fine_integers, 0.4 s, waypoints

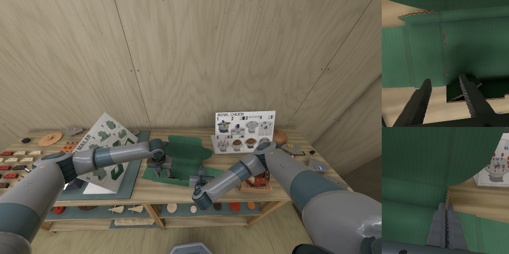R 551 -120 43, 84 -16 -51, -19 -98 -1, 2. L 520 113 50, 0 0 -100, -18 -98 0, 55. Base. Camera 137 -8 773, 74 -8 -67, -10 -99 0
55091,-11978,4274,26412,-2635,15034,232,52017,11261,4993,-31271,2826,-4,5521,0,0,0

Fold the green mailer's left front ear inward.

55129,-11982,3514,26483,-2561,14935,0,49769,9971,4886,-31288,2848,35,5547,-10,-1,-1
